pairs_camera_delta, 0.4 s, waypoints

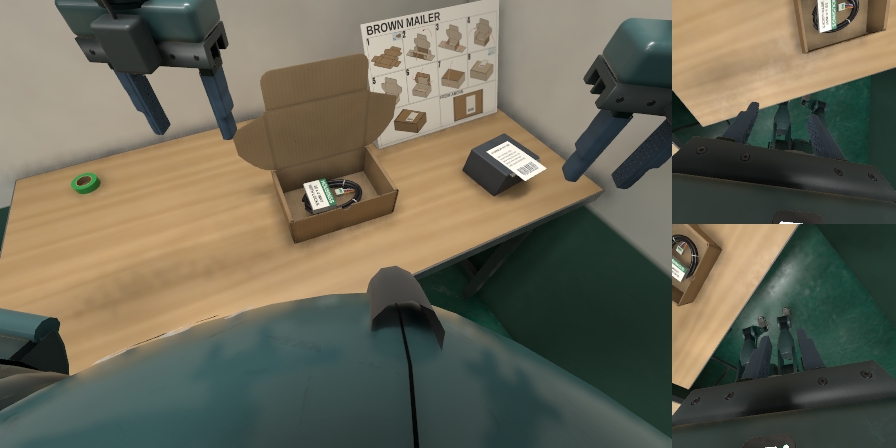R 259 -53 300, 0 59 81, 98 17 -13, 36. L -157 -110 337, 1 59 80, 99 9 -8, 68. Base. Head 9 54. Camera 579, 0 -59 -81

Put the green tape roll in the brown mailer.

R: position x=+0 y=+0 z=+0 | L: position x=+0 y=+0 z=+0 | base forward=-8 left=+26 turn_left=-2.7
